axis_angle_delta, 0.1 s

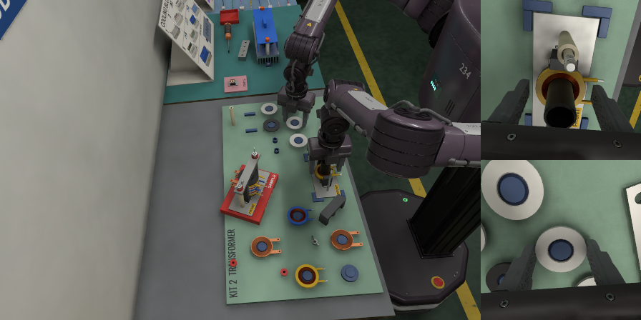R 442 -218 815, -1 0 -100, -87 49 1, 57. L 385 3 832, 0 0 -100, -100 -1 0, 70. Base. Camera 587 587 1659, 4 -61 -79, -100 4 -9

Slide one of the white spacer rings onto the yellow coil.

right position: 0.0 0.1 0.8; rotation: -0.60 -0.80 0.07 0.1; gripper: 4.8
left position: 0.1 0.0 2.9; rotation: 0.66 -0.62 0.43 0.1
